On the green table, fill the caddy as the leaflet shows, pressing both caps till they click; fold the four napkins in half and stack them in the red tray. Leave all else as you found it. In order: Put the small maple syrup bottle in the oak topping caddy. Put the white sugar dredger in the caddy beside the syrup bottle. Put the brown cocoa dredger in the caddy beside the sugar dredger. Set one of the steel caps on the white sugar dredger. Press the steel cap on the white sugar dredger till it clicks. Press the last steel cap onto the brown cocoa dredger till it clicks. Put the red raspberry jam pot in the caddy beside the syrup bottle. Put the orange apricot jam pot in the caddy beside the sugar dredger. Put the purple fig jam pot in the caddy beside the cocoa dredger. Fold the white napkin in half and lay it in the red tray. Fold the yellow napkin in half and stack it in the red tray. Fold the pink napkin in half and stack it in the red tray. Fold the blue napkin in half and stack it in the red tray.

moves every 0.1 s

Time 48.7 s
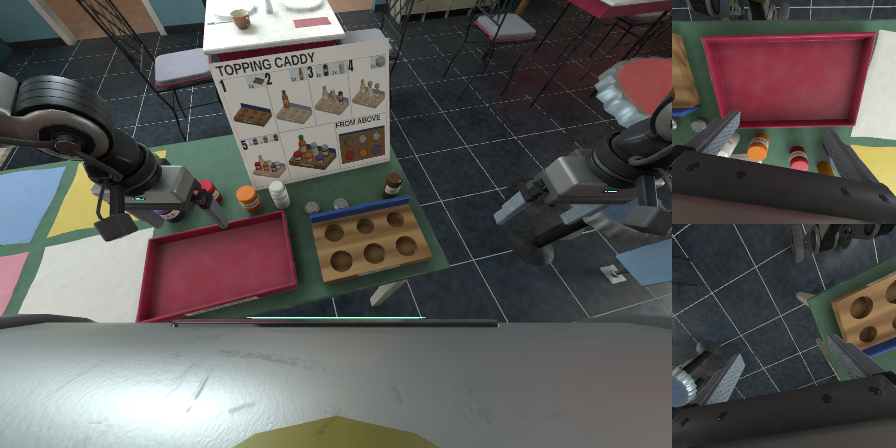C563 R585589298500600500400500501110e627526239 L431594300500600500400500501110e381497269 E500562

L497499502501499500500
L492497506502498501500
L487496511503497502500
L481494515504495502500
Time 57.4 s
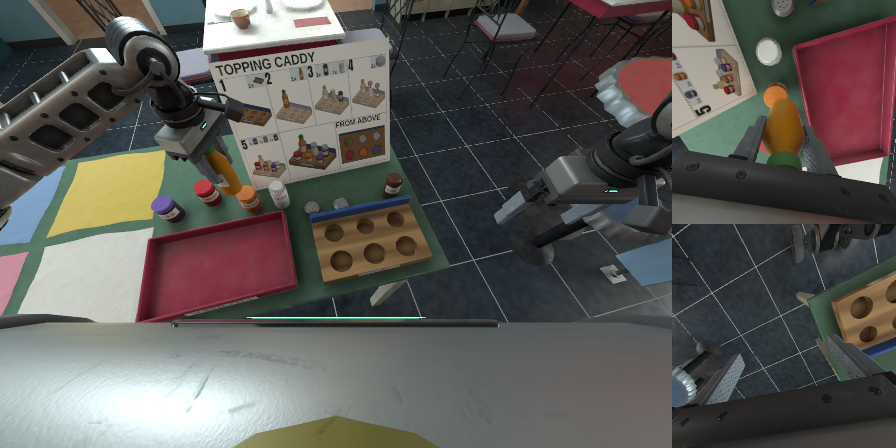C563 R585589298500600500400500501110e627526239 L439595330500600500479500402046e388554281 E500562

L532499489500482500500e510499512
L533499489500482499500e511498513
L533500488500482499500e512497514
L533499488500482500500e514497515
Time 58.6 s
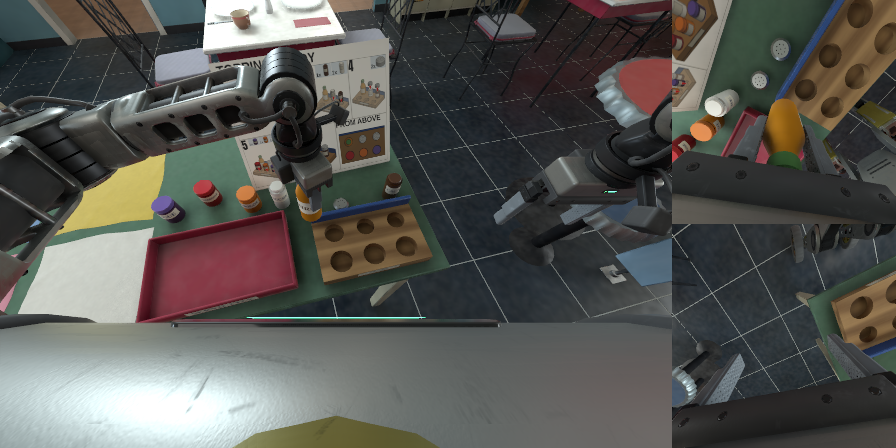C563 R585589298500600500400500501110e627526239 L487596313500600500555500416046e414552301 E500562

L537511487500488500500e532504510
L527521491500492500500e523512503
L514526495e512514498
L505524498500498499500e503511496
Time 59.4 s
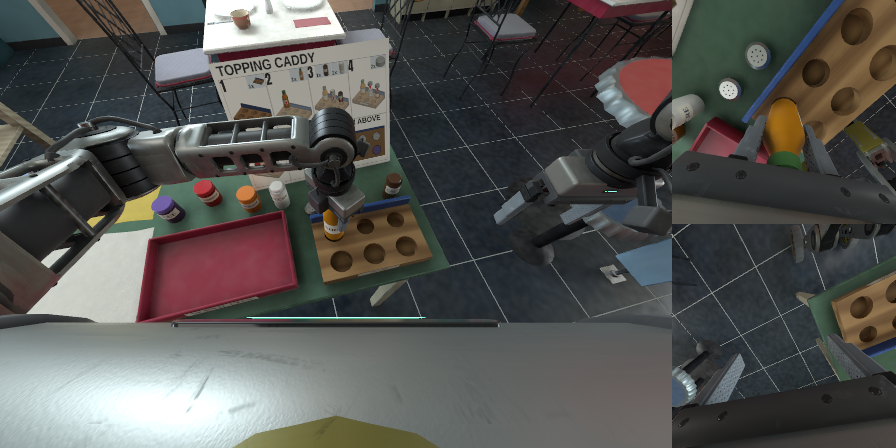C563 R585590298500600500400500501110e627526239 L497610310500600500563500423046e425558302 E500562

hold
L499499500
L499501500
L500503500
L500505500
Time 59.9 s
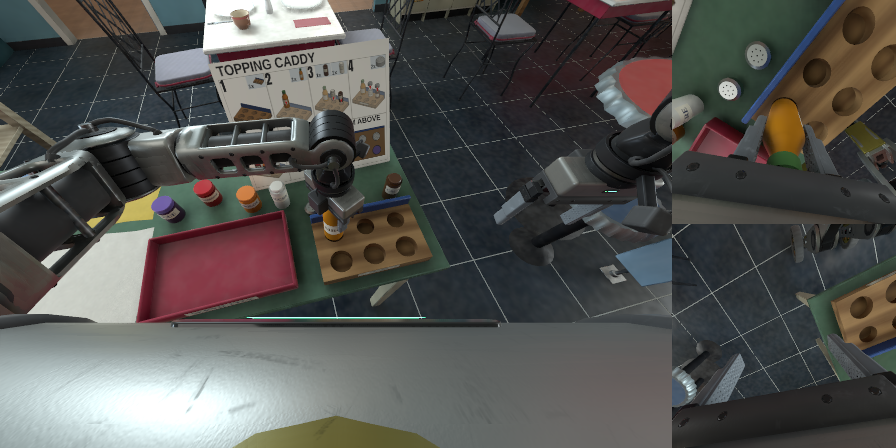C563 R585590298500600500400500501110e627526239 L497611310500600500563500423046e425558302 E500562

L500505500
L500505500
L500505500
L500505500
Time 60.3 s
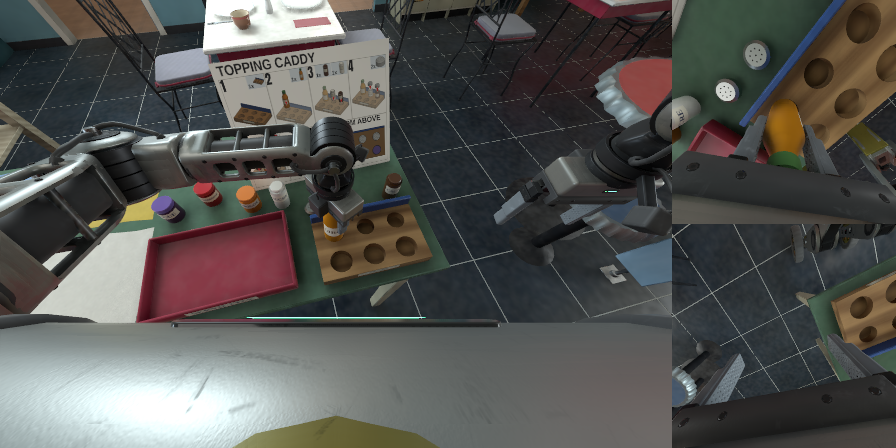C563 R585590298500600500400500501110e627526239 L497614310500600500563500423046e425559302 E500562

L500504500
L500504500
L500505500
L500505500
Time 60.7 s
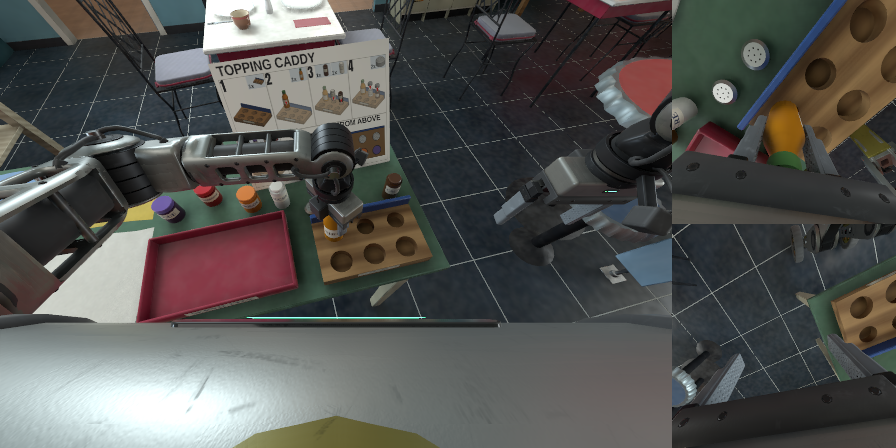C563 R585590298500600500400500501110e627526239 L497616310500600500563500423046e425560301 E500562

L500504500
L500504500
L500504500
L500504500
L500499500
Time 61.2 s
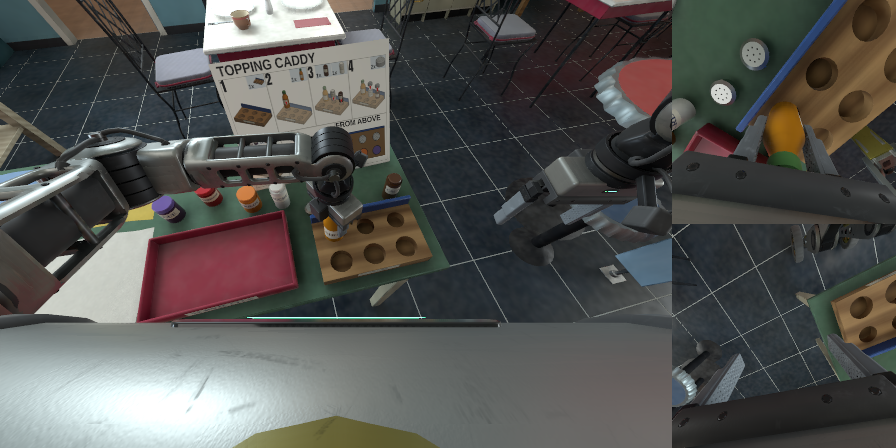C563 R585590298500600500400500501110e627526240 L497617310500600500563500423046e425561301 E500562

hold
hold
hold
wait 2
L501500500500500500522
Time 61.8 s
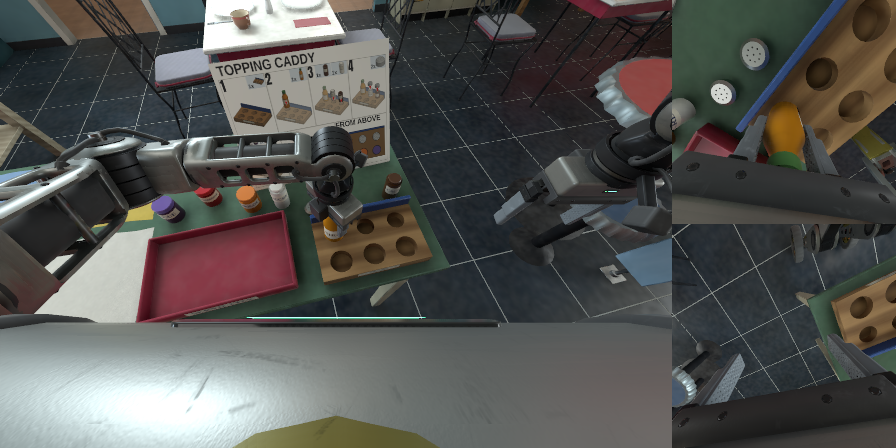C563 R585590298500600500400500501110e627526239 L497617310500600500563500423046e425561301 E500562

hold
hold
hold
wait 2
L500493500
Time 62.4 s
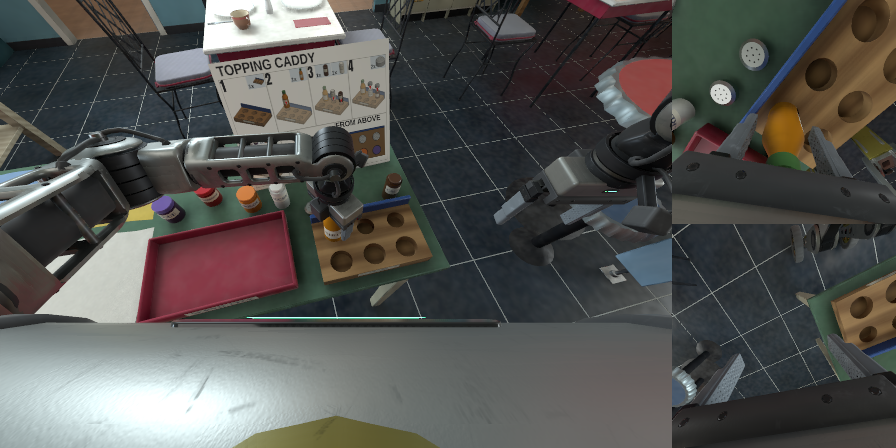C563 R585590298500600500400500501110e627526239 L497617310500600500563500423068e425561301 E500562

L500485500
L499476500
L499469500500501500500
L500466500500506500500
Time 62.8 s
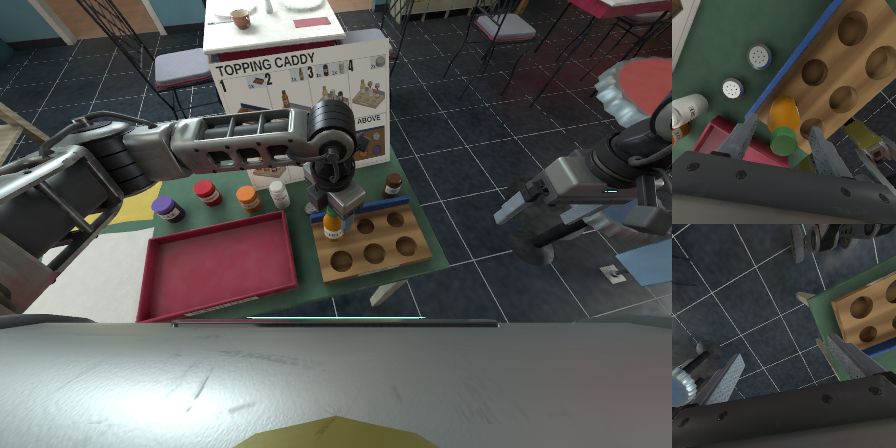C563 R585590298500600500400500501110e627526239 L497605310501600500562500422068e425557303 E500562

L500466500500511500500
L498470501500516500500
L494476504500518500500
L489485508499518500500
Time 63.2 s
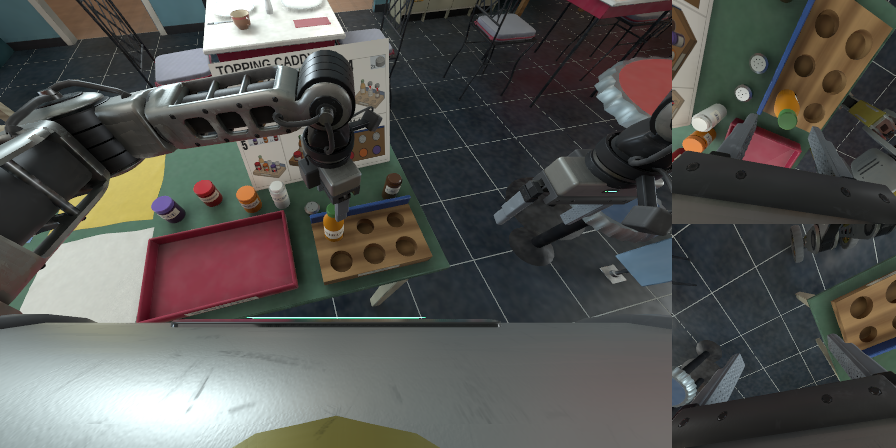C563 R585590298500600500400500501110e627526239 L495594311501600501545500411068e424550306 E500562

L486492510499518500500
L484496512500519500500
L484499512500519500500
L485501512500518500500
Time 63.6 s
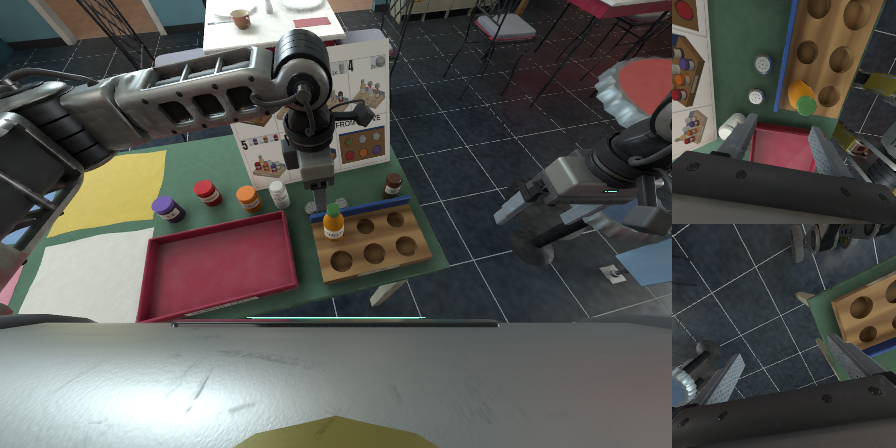C563 R585590298500600500400500501110e627526239 L489592315501600500518499402068e418546305 E500562

L486501511500518500500
L486501511501519500500
L485501510501519501500
L485501510500518501500
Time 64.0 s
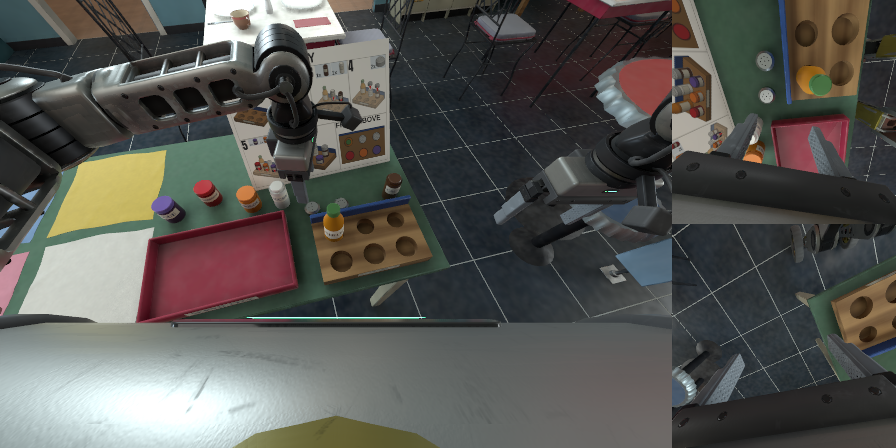C563 R585590298500600500400500501110e627526239 L482593321500600500487500401068e413545303 E500562

L486500510500518500500
L487500511500519500500
L486500511500519500500
L486501510500518500500
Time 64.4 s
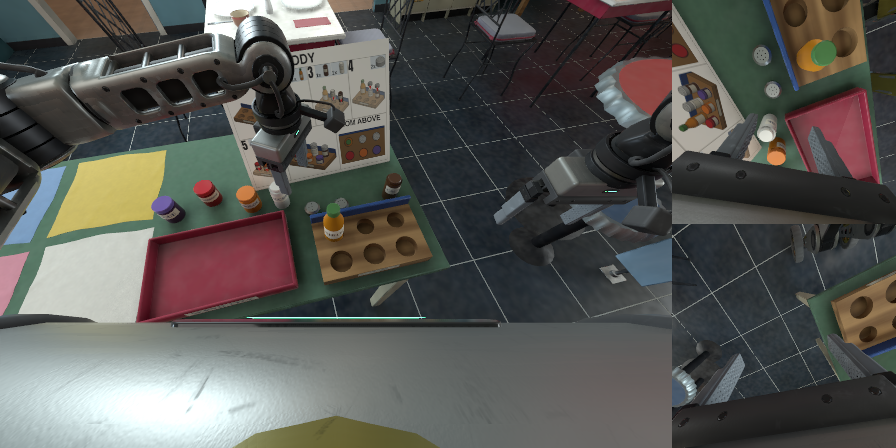C563 R585590298500600500400500501110e627526239 L476593325500600500460500408068e408543302 E500562

L486501510500518500500
L486501510500519500500
L486501510500519500500
L486501510500519500500
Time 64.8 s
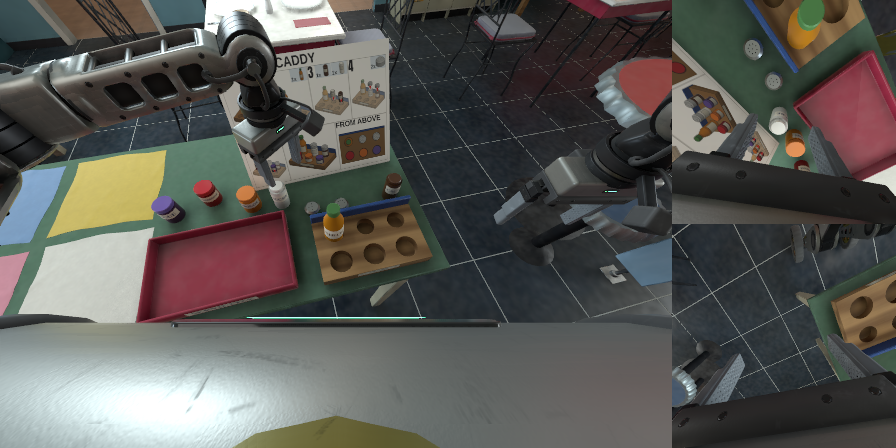C563 R585590298500600500400500501110e627526239 L470593330500600500436500423068e405542300 E500562

L485501511500518500500
L485503511500518500500
L486506511500519500500
L487511510500519500500
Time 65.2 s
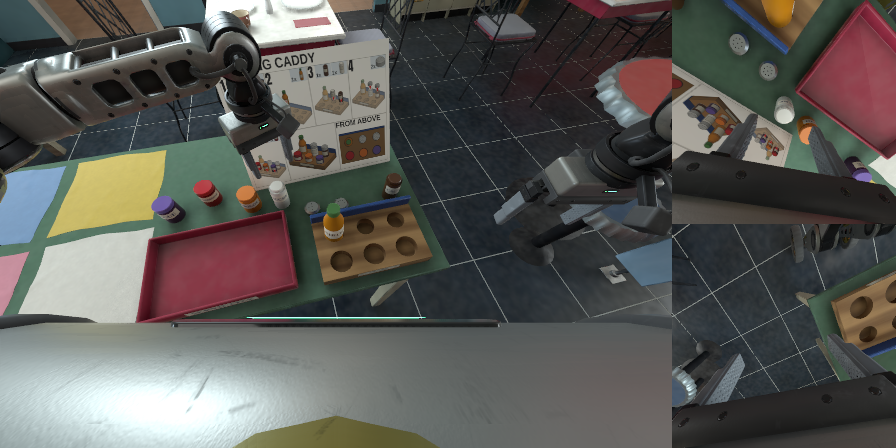C563 R585590298500600500400500501110e627526239 L464595335501600500418500443068e402541298 E500562

L489515508501519500500
L492519506501518500500
L494522504500518501500
L497522503500516500500
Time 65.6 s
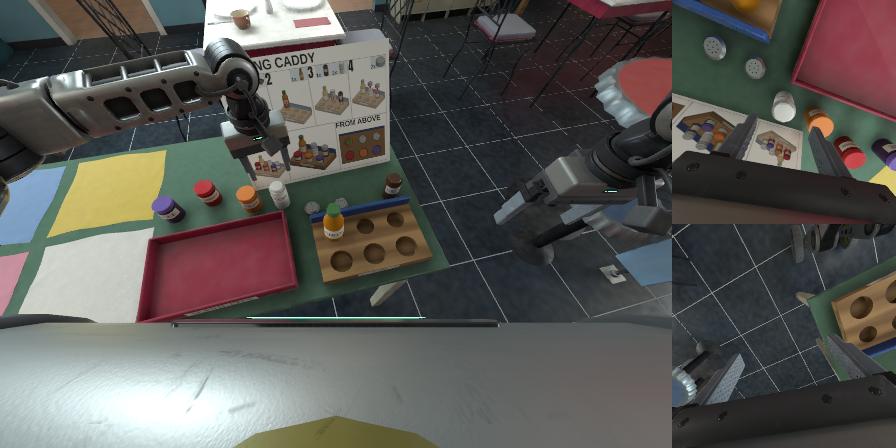C563 R585590298500600500400500501110e627526239 L460604337500600500405500468068e401543297 E500562

L500520501500513500500
L500517500500508500500
L500514500500504500500
L500509499
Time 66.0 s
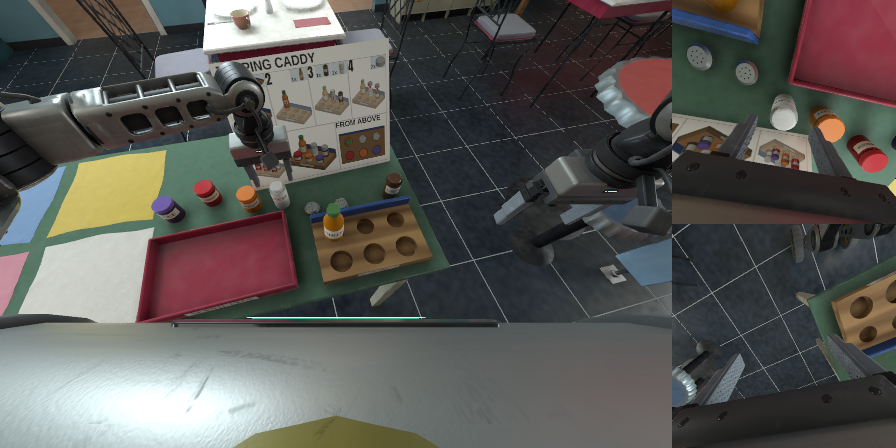C563 R585590298500600500400500501110e627526239 L460611337500600500402500478068e401546297 E500562

hold
hold
hold
L500503501
L500507501
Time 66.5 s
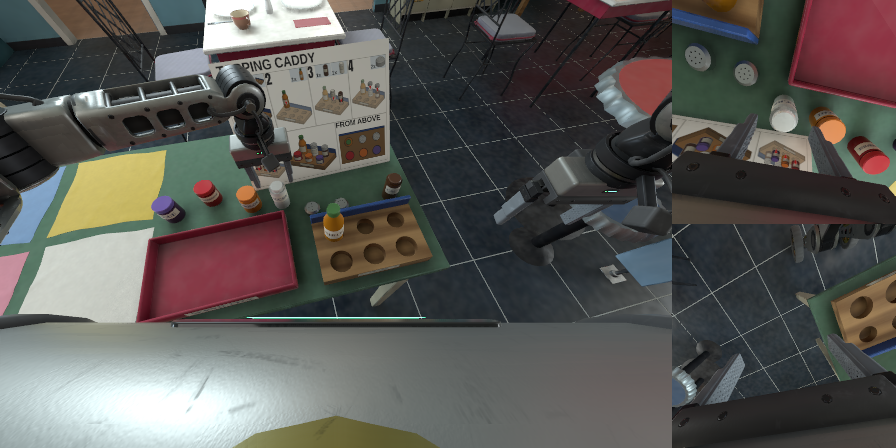C563 R585590298500600500400500501110e627526239 L461611337500600500403500478068e402547297 E500562

L500513500
L500516500
L500517500
L500516501501500500500
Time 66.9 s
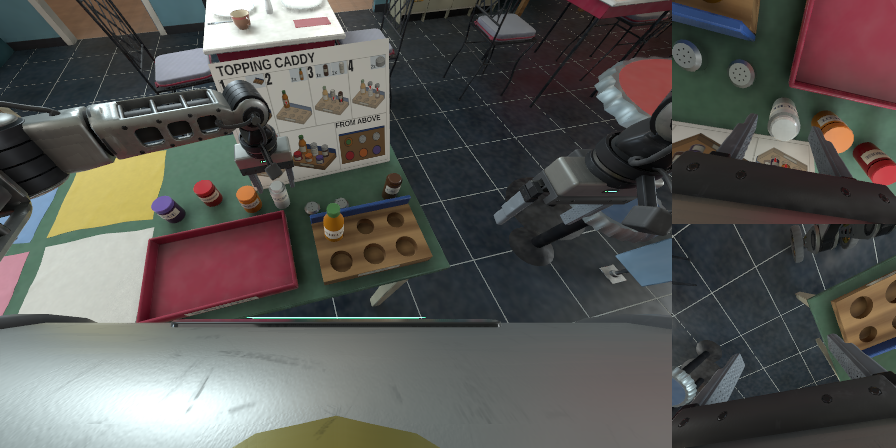C563 R585590298500600500400500501110e627526239 L461617337500600500403500478068e403549296 E500562

L500513501
L501510500
L500505500
hold
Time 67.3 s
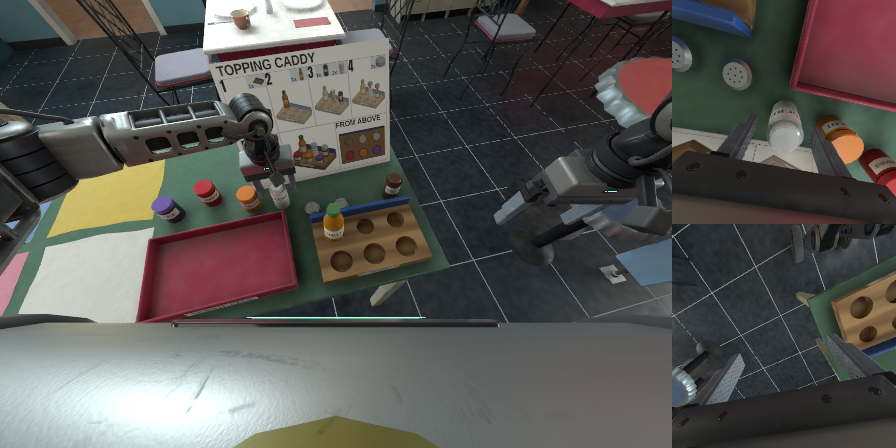C563 R585590298500600500400500501110e627526239 L461622337500600500402500478068e403551296 E500562

hold
hold
L500500500500500500494
hold
hold
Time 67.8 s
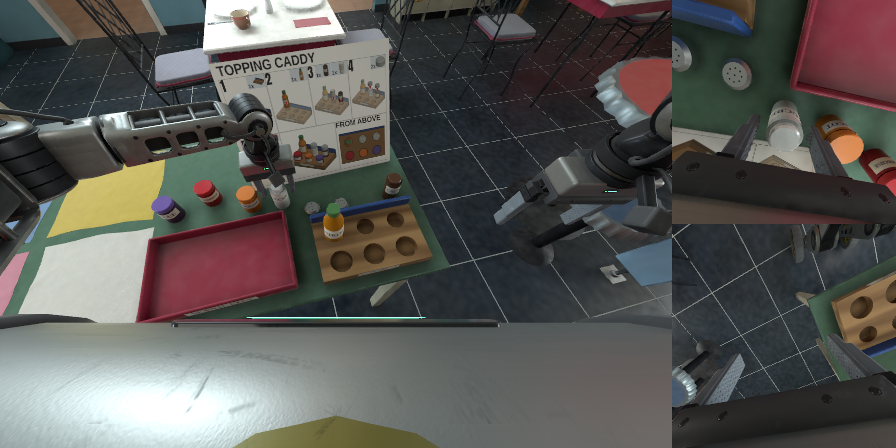C563 R585590298500600500400500501110e627526239 L461622337500600500402500478062e403551296 E500562

L500500500500500500494
hold
L500500500500500500494
hold
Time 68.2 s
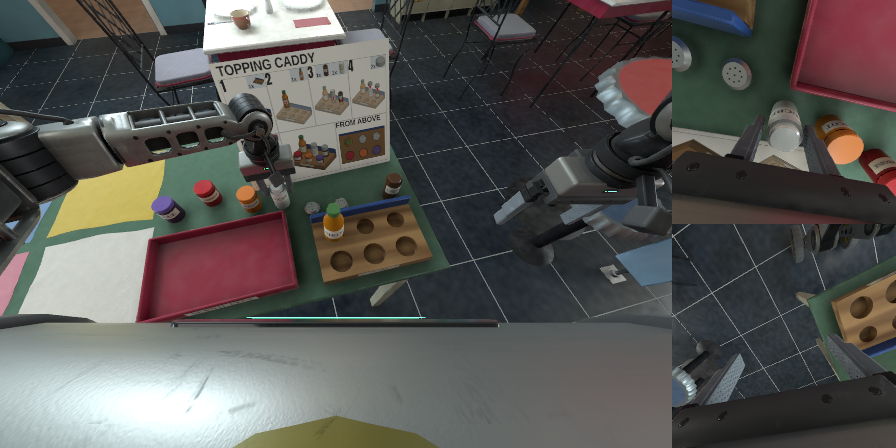C563 R585590298500600500400500501110e627526239 L461622337500600500402500478049e403551296 E500562

L500500500500500500494
hold
L500499500500500500494
hold
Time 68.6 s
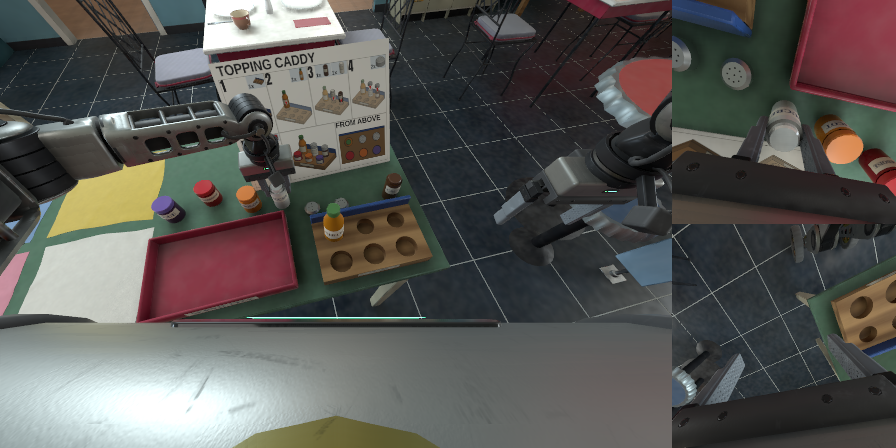C563 R585590298500600500400500501110e627526239 L461622337500600500402500478041e403551296 E500562

L500500501500500500494
hold
hold
L500492500
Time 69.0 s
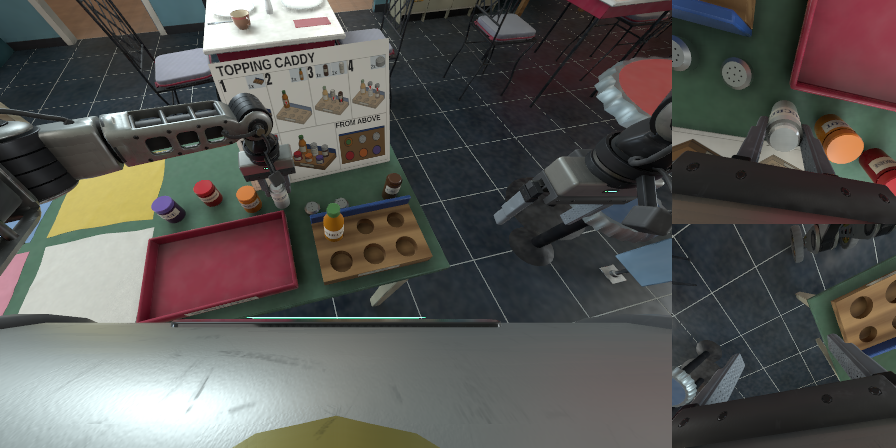C563 R585590298500600500400500501110e627526239 L460622338500600500403500478041e403551296 E500562

L500484500
L500475500
L502469499
L511463499
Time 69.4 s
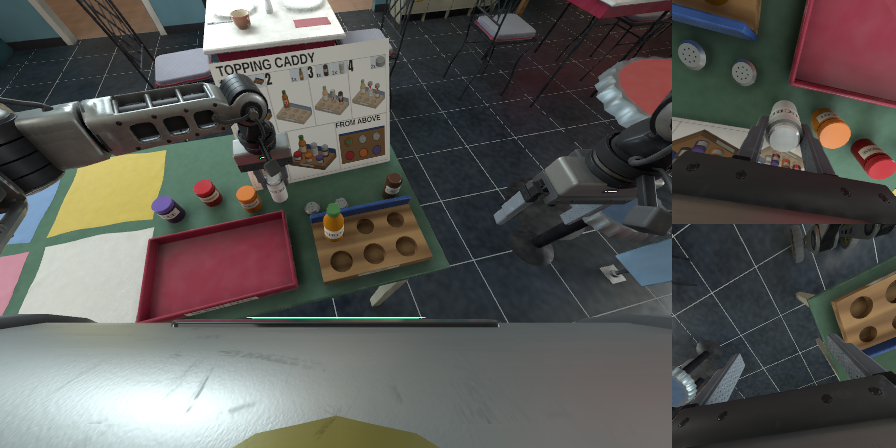C563 R585590298500600500400500501110e627526239 L461612337500600501403500478041e402547297 E500562

L522463499
L536476498
L546490497
L551498496
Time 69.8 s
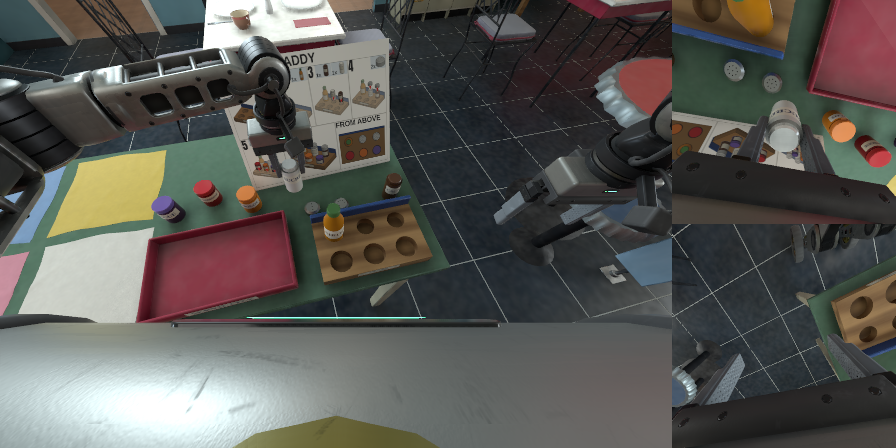C563 R585590298500600500400500501110e627526239 L472602337500600500402500478041e411544303 E500562

L551499497
L551499497
L551499496
L550499493
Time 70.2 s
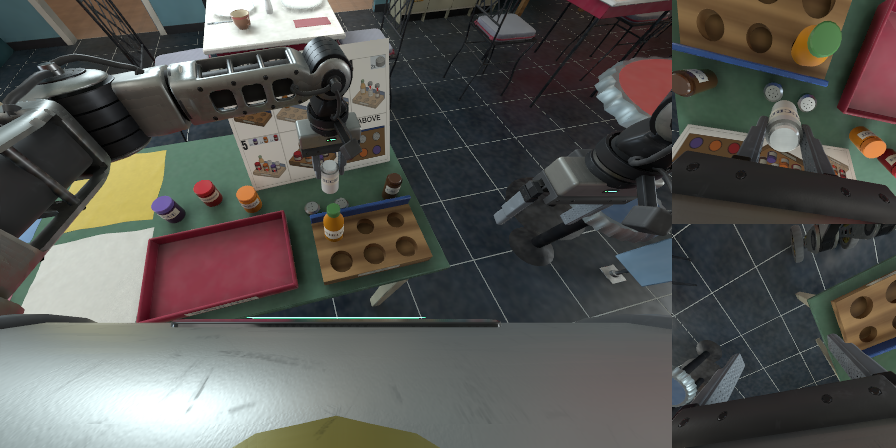C563 R585590298500600500400500501110e627526239 L497601335500600500403500478041e430545308 E500562

L548500488
L539500475
L528501464
L515505461
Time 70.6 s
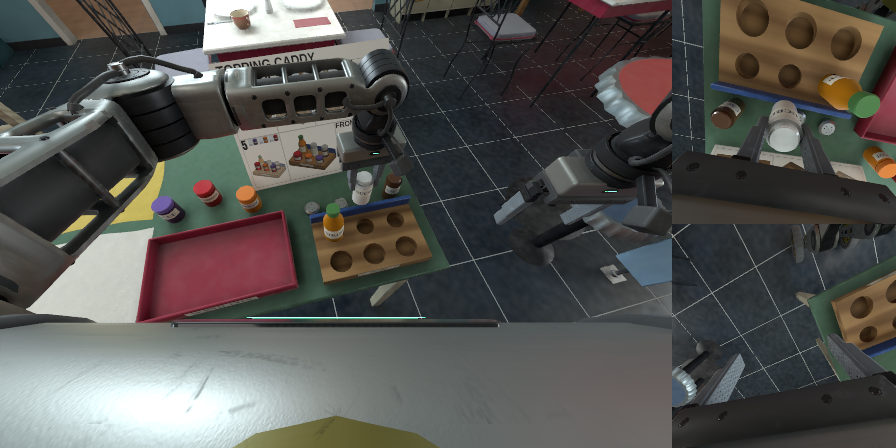C563 R585590298500600500400500501110e627526239 L514602324500600501403500478041e443546309 E500562

L508510466
L503516479
L501521490
L500519498
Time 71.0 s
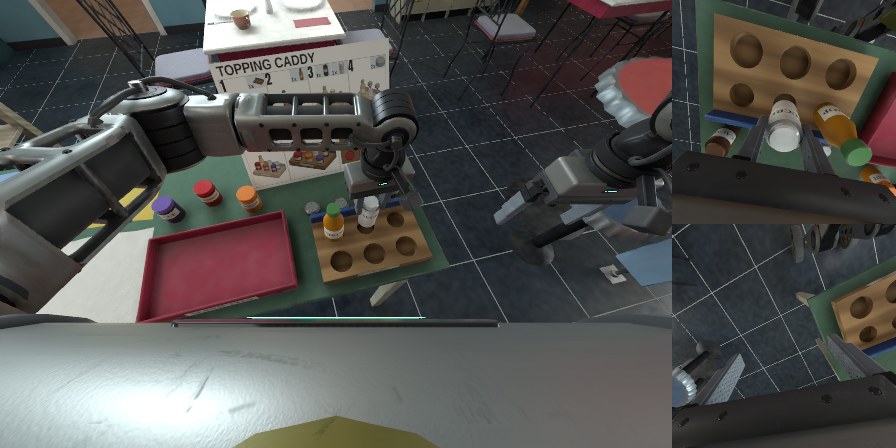C563 R585590298500600500400500501110e627526239 L516608315500600501403500478041e444550308 E500562

L500514500
L500507500
hold
L500500500
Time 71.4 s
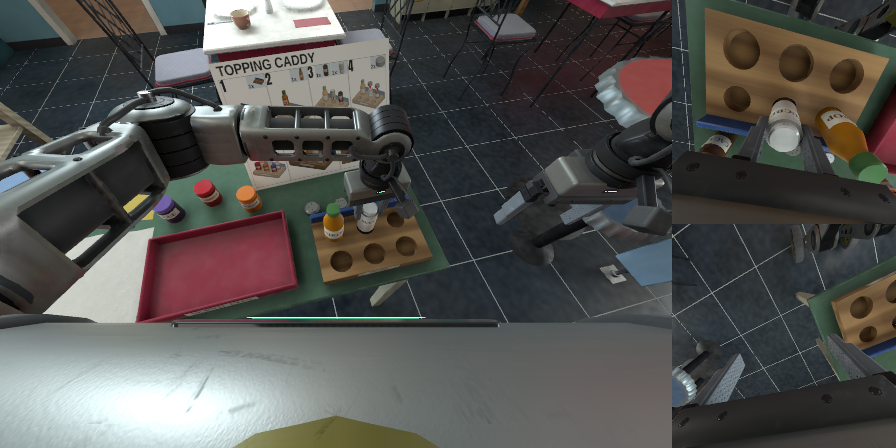C563 R585590298500600500400500501110e627526239 L516612314500600500403500478041e444552307 E500562

hold
L500500500
L500502500
L500504499
L500504499
L500504500
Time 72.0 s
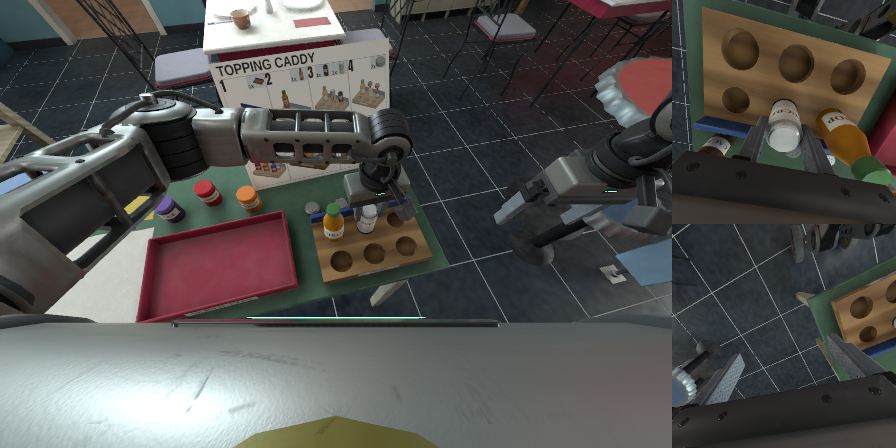C563 R585590298500600500400500501110e627526239 L516613314500600500402500478041e444552307 E500562

L500505500
L500505500
L500504500
L500504500
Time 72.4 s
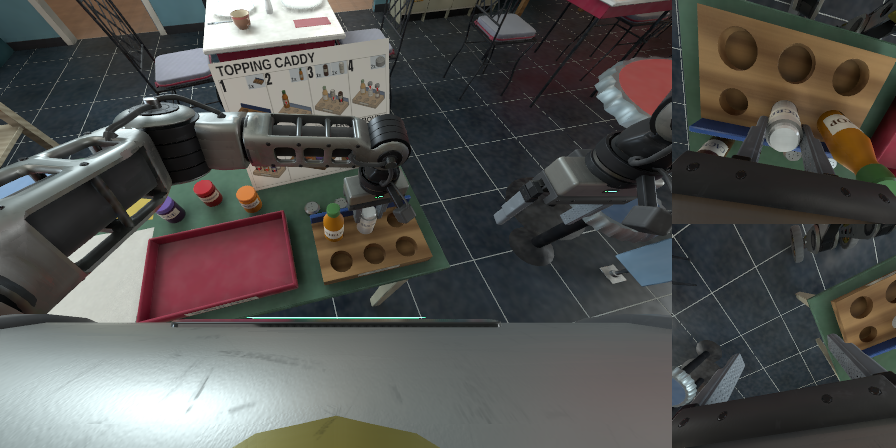C563 R585590298500600500400500501110e627526239 L516616314500600500402500478041e445553306 E500562

L500505500
L500505500
L500505500
L500505500
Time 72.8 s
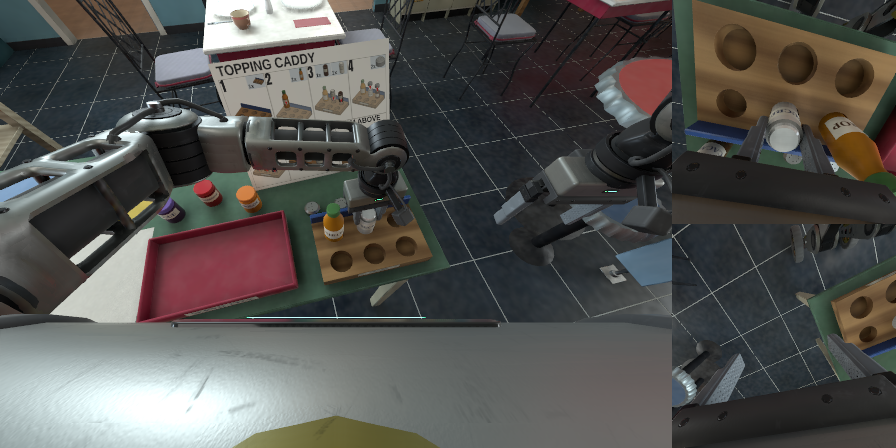C563 R585590298500600500400500501110e627526239 L516618314500600500402500478041e445554306 E500562

L500505500
L500504500
hold
L500500500
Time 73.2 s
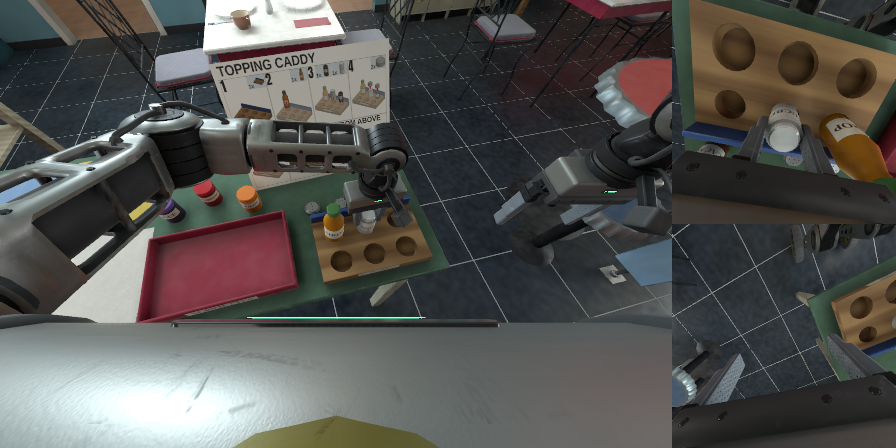C563 R585590298500600500400500501110e627526240 L516619314500600500402500478041e445555306 E500562

hold
hold
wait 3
L500500500500500500516
hold
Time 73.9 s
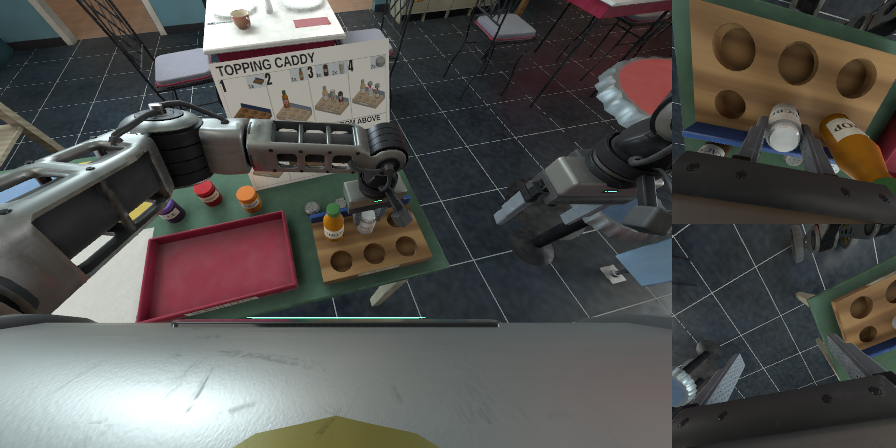C563 R585590298500600500400500501110e627526239 L516619314500600500402500478046e445555306 E500562

hold
hold
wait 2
R497500503500500500495 L500495500
R493501507500500500490 L500490500
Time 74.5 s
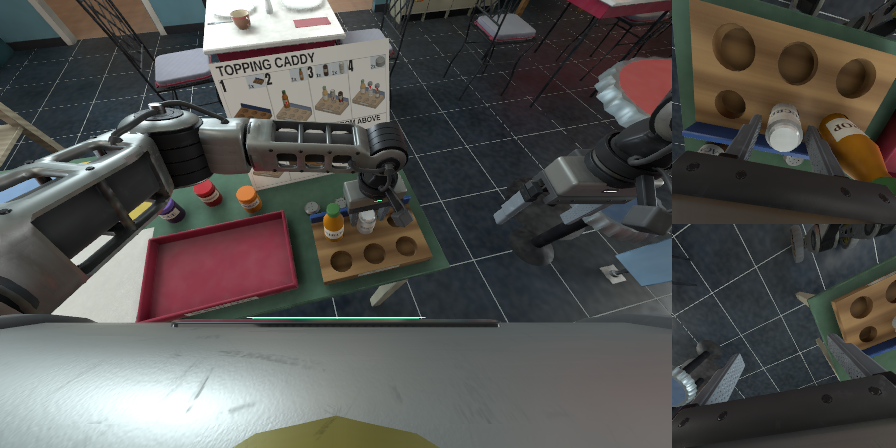C563 R585589298500600500400500501105e627528240 L516618314500600500402500478057e445554306 E500562

R489502511500499500500 L500483500
R485502513500499500495 L500478500
R480503517500499500500 L500472501
R477503520500498500496e482538533 L500468500
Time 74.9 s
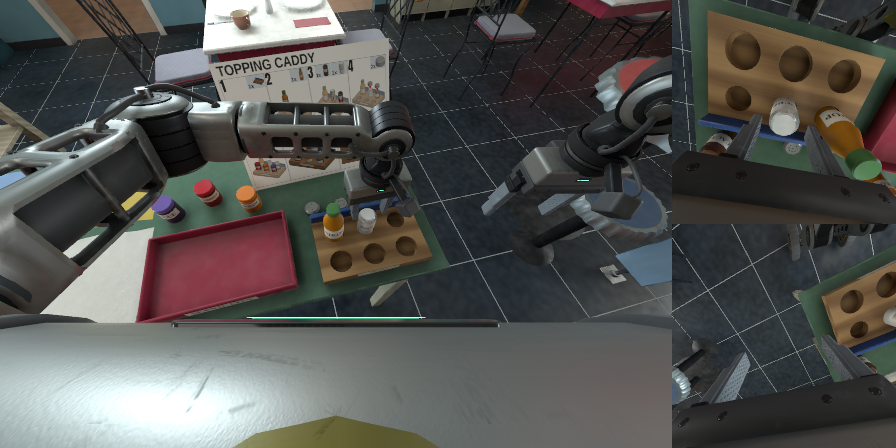C563 R578590304499600500400499500095e623548248 L516609314500600501402500478057e444550308 E500562

R475503522500498500500e483522535 L498466501499501500500
R476503522500498499495e485511534 L495467502499504500500
R476503522500498500500e485505532 L488474506500507500500
R476503522500498500495e486501530 L481483509500510500500
